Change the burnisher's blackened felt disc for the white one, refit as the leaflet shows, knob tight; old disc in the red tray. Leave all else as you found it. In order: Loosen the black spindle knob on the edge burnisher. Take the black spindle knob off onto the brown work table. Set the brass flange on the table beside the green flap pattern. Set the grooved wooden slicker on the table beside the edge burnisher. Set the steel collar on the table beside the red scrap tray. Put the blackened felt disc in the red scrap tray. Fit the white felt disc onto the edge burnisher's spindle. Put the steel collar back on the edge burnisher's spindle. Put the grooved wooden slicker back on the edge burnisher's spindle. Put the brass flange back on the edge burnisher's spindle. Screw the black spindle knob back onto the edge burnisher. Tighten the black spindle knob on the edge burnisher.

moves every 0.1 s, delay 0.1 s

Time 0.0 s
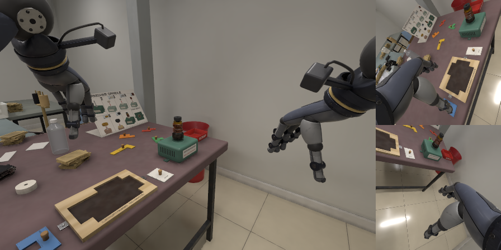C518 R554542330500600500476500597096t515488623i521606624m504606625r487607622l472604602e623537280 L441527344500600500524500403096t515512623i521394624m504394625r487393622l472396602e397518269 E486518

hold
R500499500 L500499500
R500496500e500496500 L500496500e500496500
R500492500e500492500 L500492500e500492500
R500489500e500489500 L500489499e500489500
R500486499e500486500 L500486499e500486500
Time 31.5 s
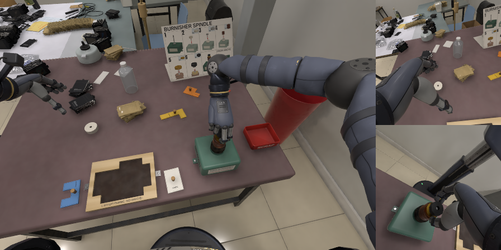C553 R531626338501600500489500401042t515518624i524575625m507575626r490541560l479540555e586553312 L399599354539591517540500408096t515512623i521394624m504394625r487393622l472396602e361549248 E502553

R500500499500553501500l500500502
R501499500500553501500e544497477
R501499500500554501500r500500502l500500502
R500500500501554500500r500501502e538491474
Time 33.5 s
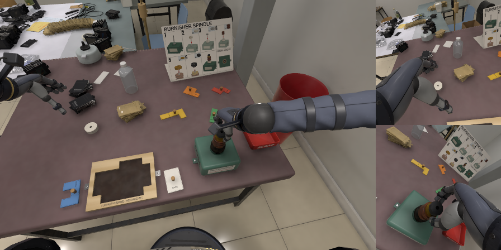C553 R531625338499600500493500600042t515518624i523575625m507576626r490540566l479540559e607552300 L399598354539591517540500408096t515512623i521394624m504394625r487393622l472396602e361549248 E502553

R499500500500554499500e457516527
R500501499499553499500
R500500499499553499500e458507520
R500501499499553499500t500501500i500499500m500499500e456486520
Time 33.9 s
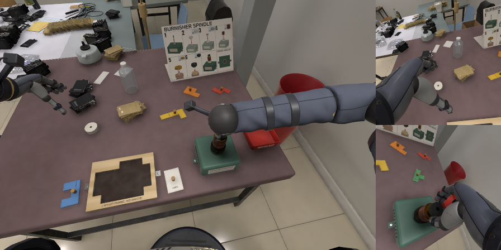C553 R531625338499600500574501567042t515518624i523575625m507576626r490540566l479540559e590558310 L399598354539591517540500408096t515512623i521394624m504394625r487393622l472396602e361549248 E502553

R499500500499540499500t500505500i500491500m500494500e464479515
R499499500499520499500t500505500i500493500e482486507
R500499499499507499500t500505500i500495500m500494500e492491503
R501500499500503500500t500505500i500499500m500494500e495490502
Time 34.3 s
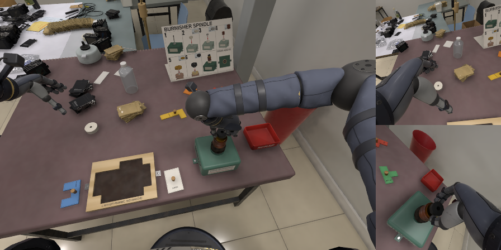C553 R531626338500600500594500535033t515522625i524569626m507571626r490540566l479540559e581552314 L399599354539591517540500408096t515512623i521394624m504394625r487393622l472396602e362549248 E502553

R501500499500488500500t500503499i500498499m500498499e503487500
R500500500499464500500t501509498i500495499m499497498r500500498l500500499
R500500499499450500500t500515496i499493498m499495497r500500497l500500497
R501499499500446500500t500515497m500493498r500500497
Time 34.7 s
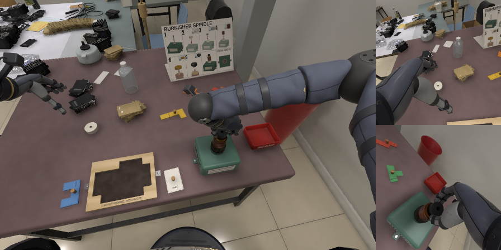C553 R531625338500600500570500571030t516524624i524568625m506569625r490540564l479540558e587546312 L399598354539591517539500408096t515512623i521394624m504394625r487393622l472396602e362549248 E502553

R501499500500446500500t500516496i499492498m500493498r500500497l501500498
R501499500500446500500r500500497l501501498e542486477
R501499500500446501500r500500497l501501498e540484474
R502499500500446501500t499516496r500500497l500500498
